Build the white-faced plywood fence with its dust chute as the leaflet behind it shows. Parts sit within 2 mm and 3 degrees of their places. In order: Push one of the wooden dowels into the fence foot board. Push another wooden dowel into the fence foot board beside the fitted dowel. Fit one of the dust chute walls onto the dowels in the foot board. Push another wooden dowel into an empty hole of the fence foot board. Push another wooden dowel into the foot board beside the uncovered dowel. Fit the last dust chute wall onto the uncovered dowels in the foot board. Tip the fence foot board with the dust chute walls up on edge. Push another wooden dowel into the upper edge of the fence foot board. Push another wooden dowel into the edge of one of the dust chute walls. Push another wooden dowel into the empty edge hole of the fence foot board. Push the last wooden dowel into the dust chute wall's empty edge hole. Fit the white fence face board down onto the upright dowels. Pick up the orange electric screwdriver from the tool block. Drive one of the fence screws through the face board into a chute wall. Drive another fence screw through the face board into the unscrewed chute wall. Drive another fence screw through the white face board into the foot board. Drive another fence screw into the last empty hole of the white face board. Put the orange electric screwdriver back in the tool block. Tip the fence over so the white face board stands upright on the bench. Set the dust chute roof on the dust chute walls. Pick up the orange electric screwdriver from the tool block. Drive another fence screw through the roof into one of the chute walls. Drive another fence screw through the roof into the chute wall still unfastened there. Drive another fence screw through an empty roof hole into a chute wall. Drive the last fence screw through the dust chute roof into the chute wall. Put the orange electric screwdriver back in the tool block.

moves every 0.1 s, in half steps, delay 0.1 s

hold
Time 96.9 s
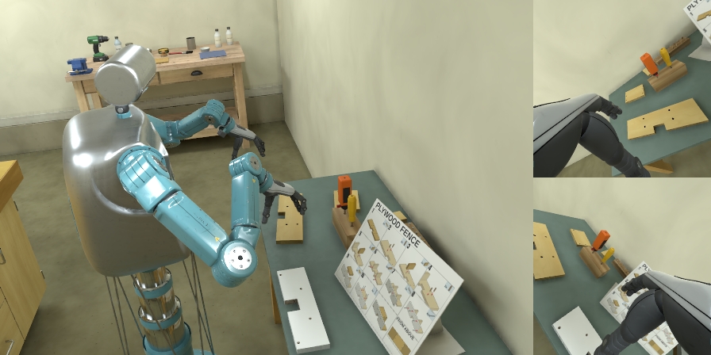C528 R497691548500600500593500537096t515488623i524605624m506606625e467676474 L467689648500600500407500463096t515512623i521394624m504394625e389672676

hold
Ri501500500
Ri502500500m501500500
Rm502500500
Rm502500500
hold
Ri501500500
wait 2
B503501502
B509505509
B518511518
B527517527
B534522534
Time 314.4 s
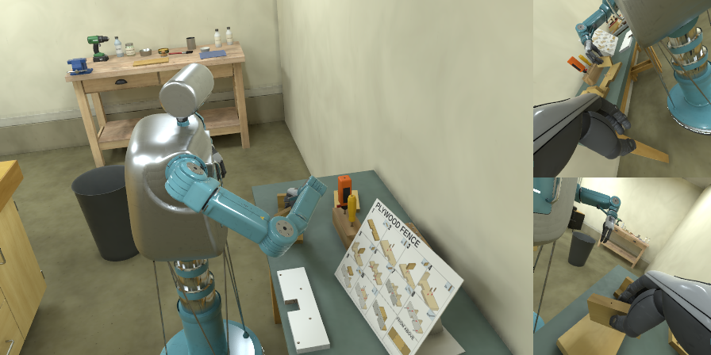C528 R503736623470595511485484598013t515532624i521560625m504561625e492697529 L426738707499600502425498566018t515470625i524437626m506436625e359702680

R508504549480524540500
R507508545480522538500
R507516531486514525500
R502522514494506511500
R501520504
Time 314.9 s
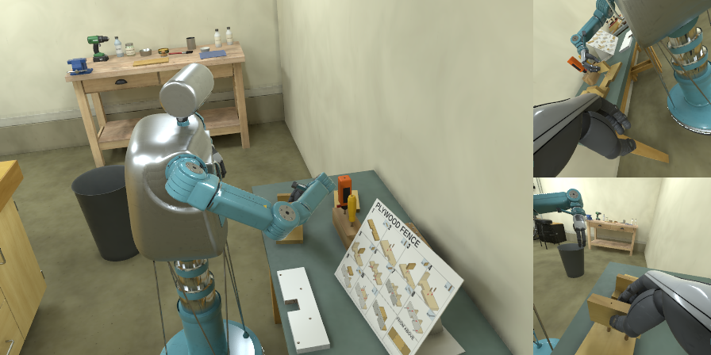C528 R504739633443582503505499600013t515532624i521560625m504561625e494695546 L426738708499600502425498566018t515470625i524437626m506436625e359702680

R500514502500502500500
hold
R500502502
R500500500500500500500
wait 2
R502504500501502504500
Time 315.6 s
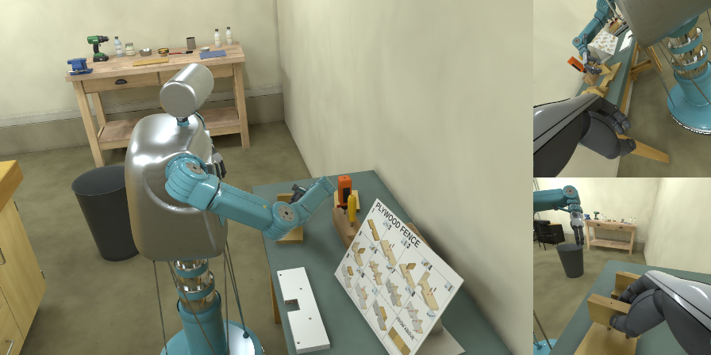C528 R503741633443582504506500600013t515532624i521560625m504561625e494696548 L426738707499600502425498566018t515470625i524437626m506436625e359702680

R502510502501504508500
R502512502501504506500
R502510500
R502508500t503520493i500487495m500494498
R500508500
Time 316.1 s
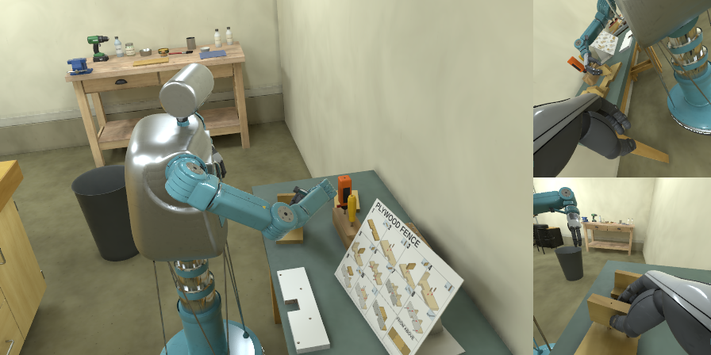C528 R504743634440580505508500600013t515532624i521560625m504561625e493697549 L426738707499600502425498566018t515470625i524437626m506436625e359702680

R500506500
R500504500
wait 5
Rt501510497i499493498m500497499
Rt500501500i500499500m500499500
Rt500499500i500501500m500501500
Rt500499500i500502500m500502500
Rt500499500i500502500m500503500
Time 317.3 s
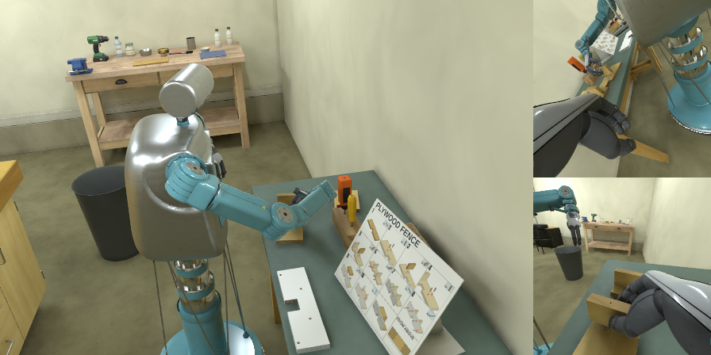C528 R504744634440580505508499600016t516530624i522561625m504561625e492698549 L426738707499600502425498566018t515470625i524437626m506436625e359702680

Rt500498500i500503500m500503500
Rt500491500i500509500m500509500
Rt500491500i500509500
Rt500494500m500507500
R500500500i499503500
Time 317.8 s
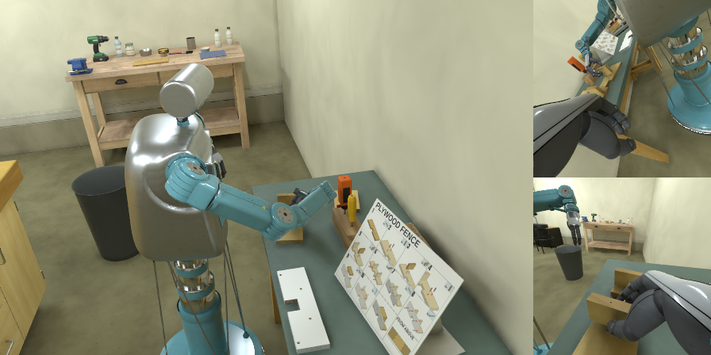C528 R504745634440580505508500600033t515522624i522570625m504570625e492698549 L426738707499600502425498566018t515470625i524437626m506436625e359702680

hold
hold
Ri500501500
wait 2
R506484499e510488496
R512468498e513480494
R516456497e515478495
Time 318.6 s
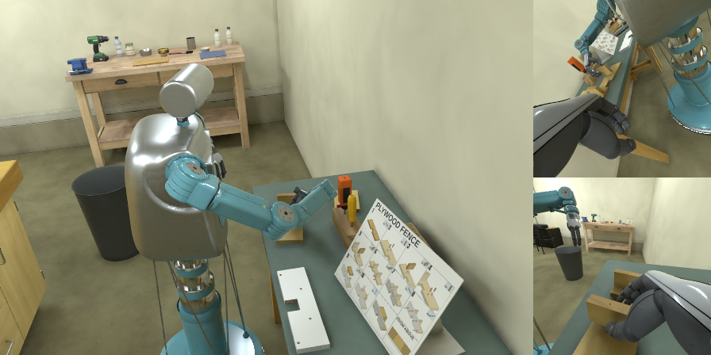C528 R505742634440580505508499600037t515521624i521572625m504573625e493697549 L426738707499600502425498566018t515470625i524437626m506436625e359702680

R516450497500502500500t500498500i500502500m500502500e515478492
R503456495496508490500
R487466492495518479500
R472480488491524471500
R466486489491526467500
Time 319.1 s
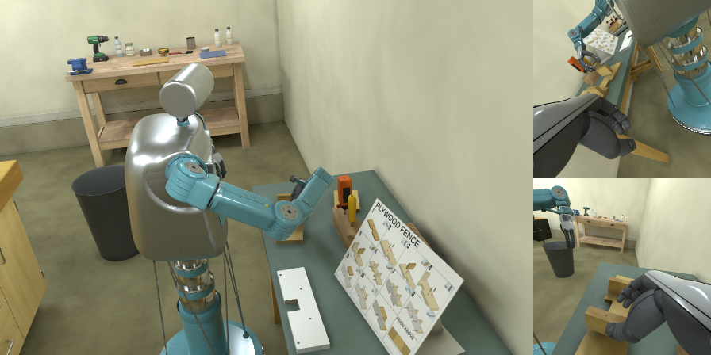C528 R505732632449586508517501598040t515520624i521574625m504574625e496692542 L426738707499600502425498566018t515470625i524437626m506436625e359702680

R466492491489528467500
R466498491489528467500
R466502491488528465500
R468504493486526466500
R468508493484526466500
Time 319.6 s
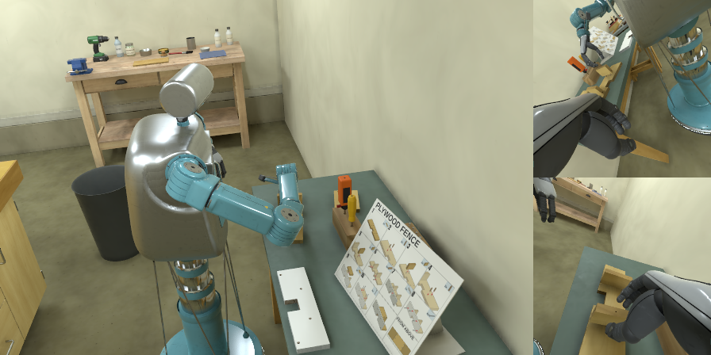C528 R497732629481598506542502591040t515519624i521574625m504575625e497689531 L426738707499600502425498566018t515470625i524437626m506436625e359702680

R470510493487526468500
R483506495493518479500
R496502499496506490500
hold
hold
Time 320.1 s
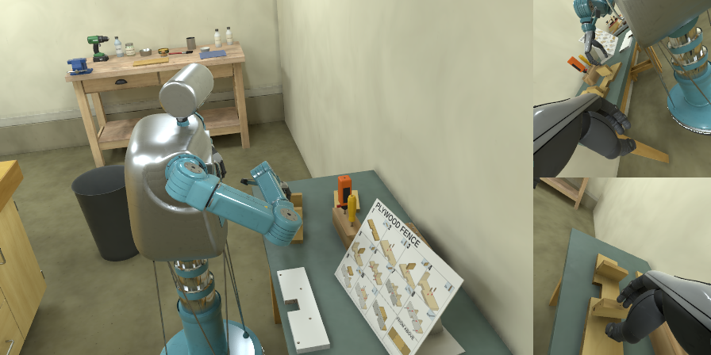C528 R494733628500600500555500584040t515519624i521574625m504575625e496693536 L426738707499600502425498566018t515470625i524437626m506436625e359702680

hold
L524496486500506500500
L550492472500514500500
L574488460500518500500
R500500500 L587486451500520500500
L593486446498522500500
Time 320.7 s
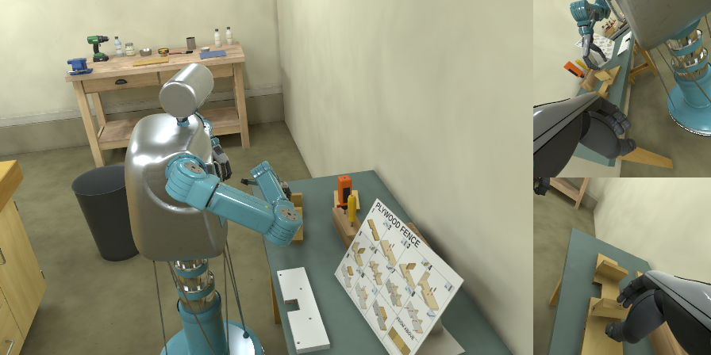C528 R494733628500600500555500584040t515519624i521574625m504575625e496692536 L435737702499600502431497572018t515470625i524437626m506436625e363704686

L593486446498520498500
L593486446498520498500e587524559
L593486446498518498500e598522555
L593488446500518500500e606516552
L595488446500518498500e612510543
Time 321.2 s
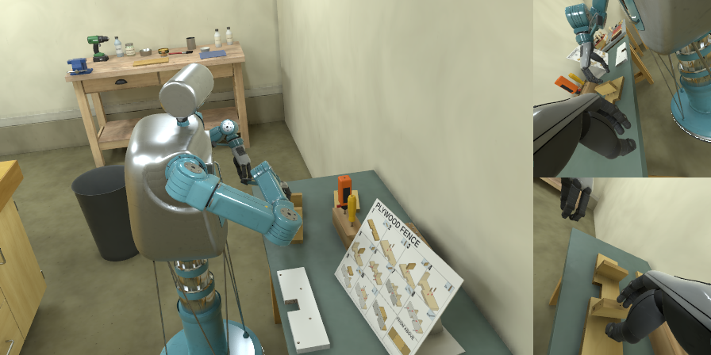C528 R494733628500600500555500584040t515519624i521574625m504575625e496692536 L459733688499600502446498584018t515470625i524437626m506436625e384710703

L594490444498518498500e616510530
L592492444498518498500e620510513
L592492443498520498500e621510497
L594492442498520498500e621508482
L593494438498520498500e619506471
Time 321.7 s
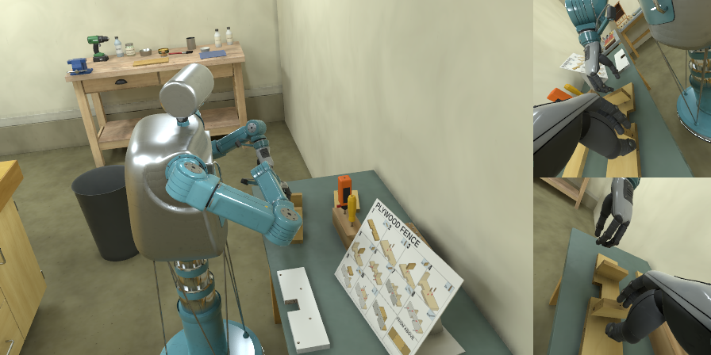C528 R494733628500600500555500584040t515519624i521574625m504575625e496692536 L484731673499600502461498592018t515470625i524437626m506436625e416712709

L589494437498522498500e613500461
L584496434498526498500e606496454
L580500428498528498500
L559508415500532498500
L538514407500536498500
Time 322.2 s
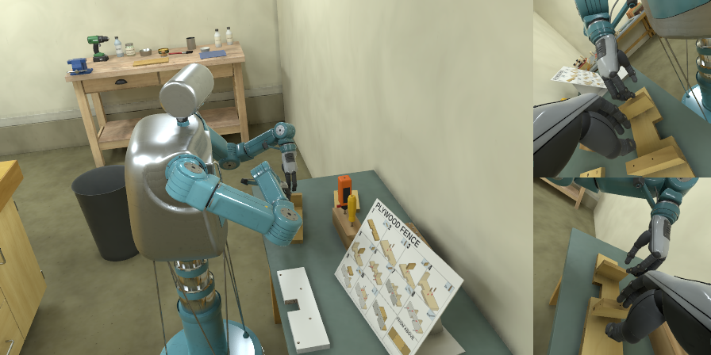C528 R494734628500600500555500584040t515519624i521574625m504575625e496693536 L507730656499600501482499598018t515470625i524437626m506436625e446712699

L511516415498530498500
L495516434498522498500
L492510465
L496504488500504500500
hold
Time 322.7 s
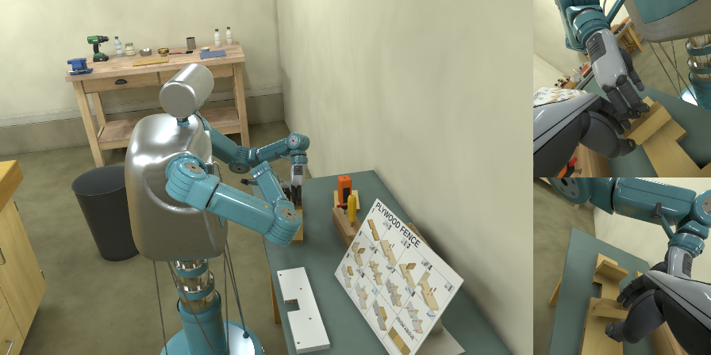C528 R494733628500600500555500584040t515519624i521574625m504575625e496692536 L511733637500600500505500600018t515470625i524437626m506436625e456711688

L500500500
hold
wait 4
R500512500 L500512500
R500524500 L500524500
R500528500 L500526500
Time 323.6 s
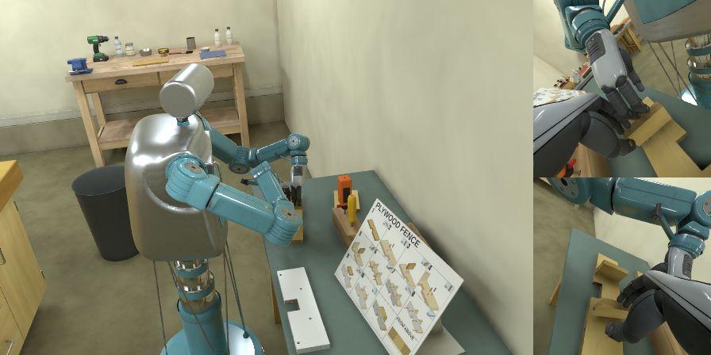C528 R494734628500600500555500584040t515519624i521574625m504575625e496693536 L511734637500600500506500600018t515470625i524437626m506436625e456711688

R500522500 L500522500
R500522498 L500524500
R500526498 L502528502i500498500
R500532498 L501532506
R497536496 L501536508i500496501m501499501
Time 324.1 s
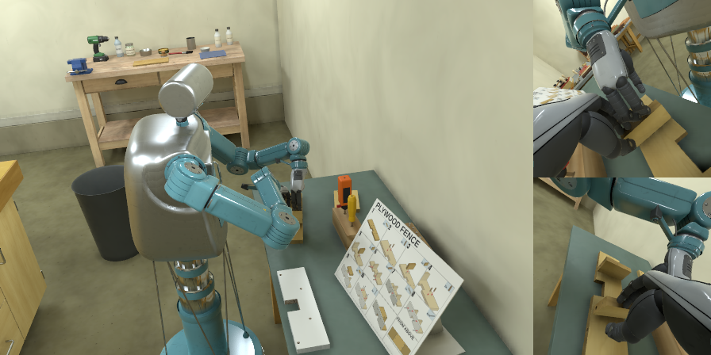C528 R494738628501600501555498584039t515519624i521573625m504574625e494695535 L510738636500600499506501600017t515470625i524439625m506438625e454712687

R497540494i501502501m501501501 L502540510
R497542492i501503501 L502544510i499496502m501498502
R497546492493500505500m501502501 L502546512
R495546493 L502548514m501496503
R495546493i501503502m500502502 L504548513i500494502
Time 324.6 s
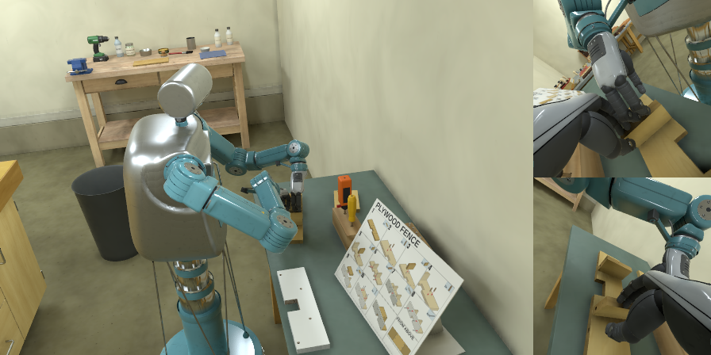C528 R494741628503600504555495583039t515519624i521573624m504574624e493697534 L510740636501600498506502600015t515470625i523440624m506439624e453713688

R507504503500500500500i501503502 L507504503500500500500i500492503
R507502503498500502500 Li500491504m500494504
Ri501504501 L504506501500500500500
R498504500i499500500
Ri499498499
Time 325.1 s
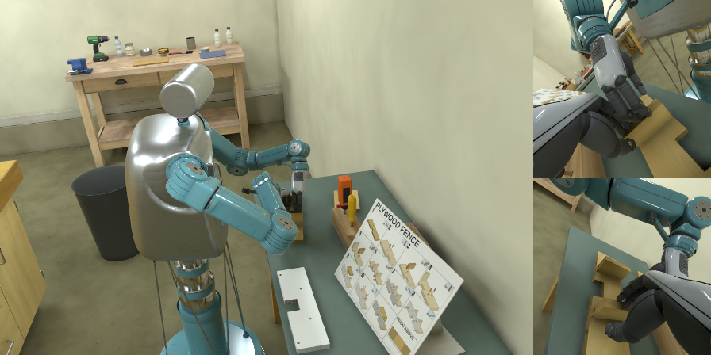C528 R495741629503600505555494583041t515519624i522576626m504573625e493698533 L511740637501600496507504600019t515470625i523436626m507436626e454713688

L502510500m500497501
Rm500503501
Li501497500m500497500
Rm501504501 Lm500498500
Li501498500
Li501498500m500499500
hold
Rm500503501 Lm500499500
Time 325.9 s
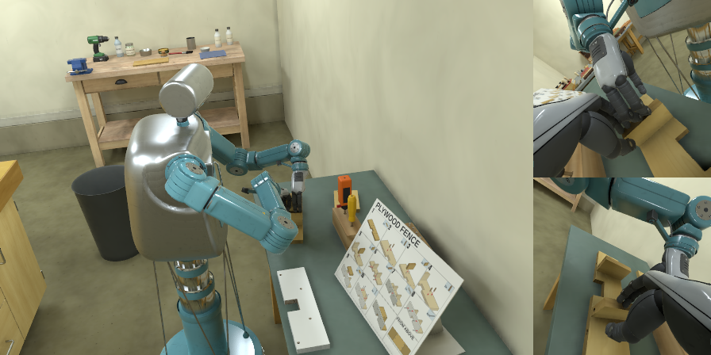C528 R494741629503600505555495583040t515519624i521574625m505575625e493698534 L511740636501600496507504600019t515470625i524436625m506435625e454713688

Li500498501m500500501
Rm499503501
hold
hold
Lm500500499
Lm500500499
Rm500502501 Li500498500
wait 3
Rm499501501
hold
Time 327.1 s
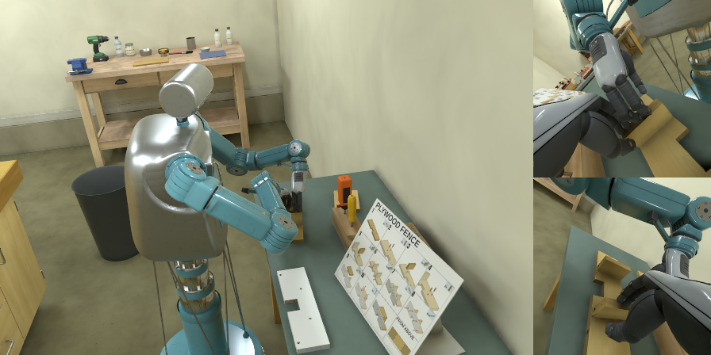C528 R494741629503600505555495583041t515519624i521574625m504575625e493698534 L511740636501600496507504600018t515470625i524437625m506436625e454713688

Li501498501
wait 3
Rm500501501
hold
Li500498502
hold
Rm500501501
Li500497501
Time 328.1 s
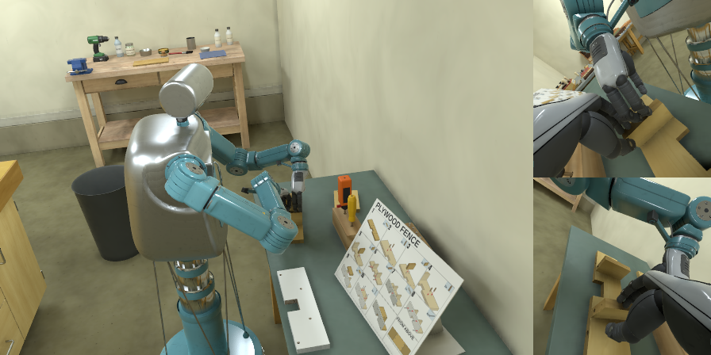C528 R494741629503600505555494583040t515519624i521574625m504574625e493698534 L511740636501600496507504600018t515470625i524438626m506436625e454713688

hold
Li500496500
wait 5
Rm501502501
hold
hold
Rm500502501
hold
hold
hold
hold
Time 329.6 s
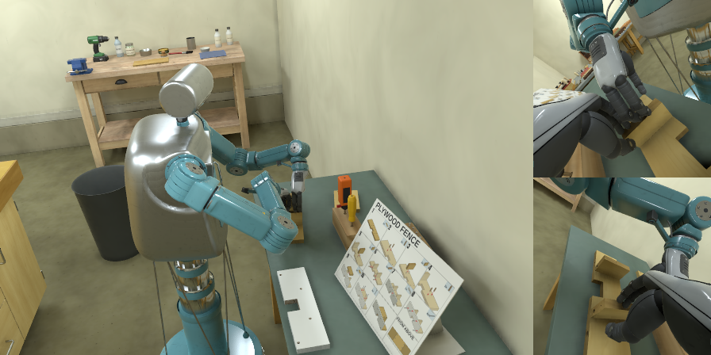C528 R494741629503600505555494583040t515519624i521574625m504574625e493697534 L511740636501600496507504600019t515470625i524437625m506436625e454713688

hold
hold
Rm499503500
hold
Li501497501
Rm500502501
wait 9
Rm500501501
Rm500501502
hold
Li500497501
hold
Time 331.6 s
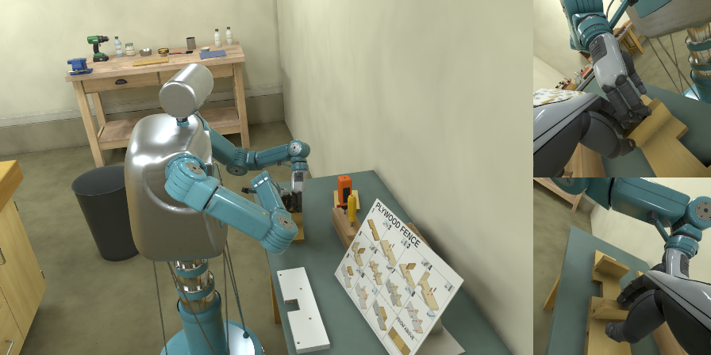C528 R494741629503600505555494583040t515519624i521574625m504574626e493697534 L511740636501600496507504600018t515470625i524437625m506436625e454713688

hold
hold
hold
hold
Rm500503500
hold
hold
hold
Li500496501
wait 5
Rm500502501
Rm500502502
hold
hold
hold
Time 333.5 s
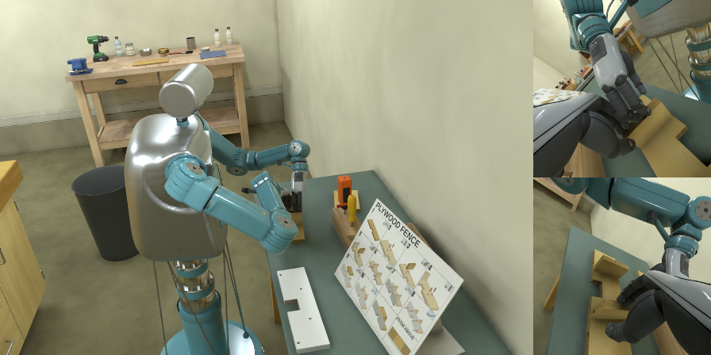C528 R494741629503600505555494583040t515519624i521574625m504574626e493697534 L511740636501600496507504600018t515470625i524437625m506436625e454713688

hold
hold
Rm501503501
hold
Li500495501
hold
Rm500503501
Li501495501
hold
hold
hold
Rm499503500
hold
hold
hold
Rm500502501
hold
Li500496501
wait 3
Rm501502502
Ri501501500
Rm501501502 Li501497502
hold
Ri499500500m500502501
Ri499499500 Li500496501
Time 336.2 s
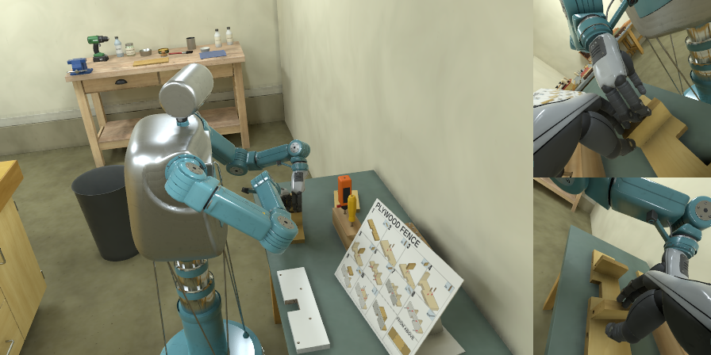C528 R494741629503600505555494583040t515519624i522575625m505574626e493697534 L511740636501600496507504600018t515470625i524437626m506436625e454713688

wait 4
Rm500503501
Li500496500
hold
hold
R497490496 L498492502
R493476495 L496478503
R495466497m500500499 L498468502i500500501
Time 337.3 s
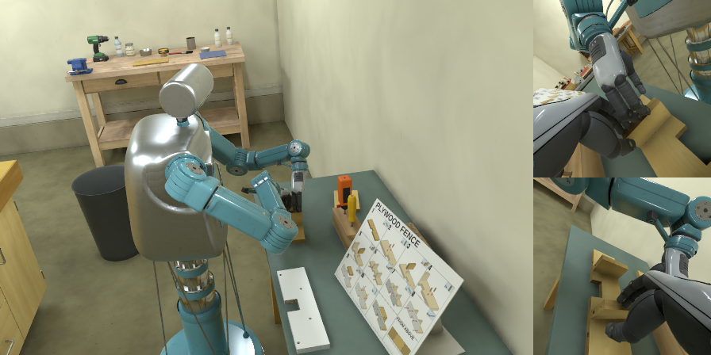C528 R494740628503600504555495583041t515519624i521574625m504576626e493697534 L511740637500600497507503600020t515470625i524435625m506436625e454713688

R498466498m500498499 L498470502i500503500
R498474500 L500478500
R500484500 L502486500
R500492500
L500498500
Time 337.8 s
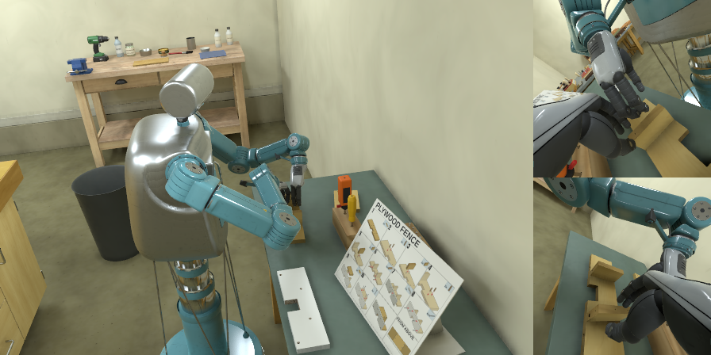C528 R494733628502600504555495583040t515519624i521574625m504575626e495695534 L511733637501600497506503600019t515470625i524436626m506436625e455711689

hold
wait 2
B500500495
B501501482
B502501465
B502501450
